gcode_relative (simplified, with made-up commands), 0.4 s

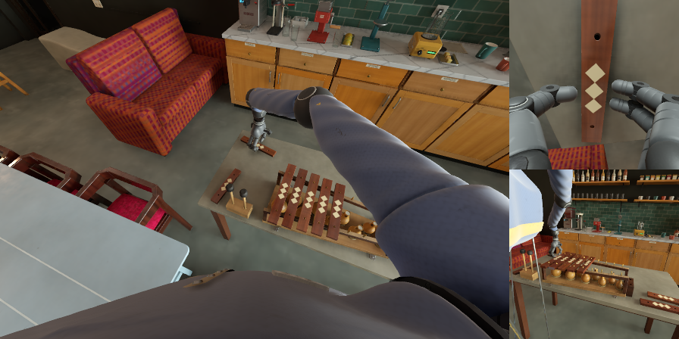R 961 26 22, 0 1 -100, -85 52 0, 49, tips 0 -36 160, 15 35 161, -15 36 162. Base. Camera 132 2 930, 57 3 -82, 5 -100 0

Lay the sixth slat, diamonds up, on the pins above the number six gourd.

G91 G1 X0.6 Y0.6 Z-15.5 A-0.4 B0.2 C0.1 S48.9
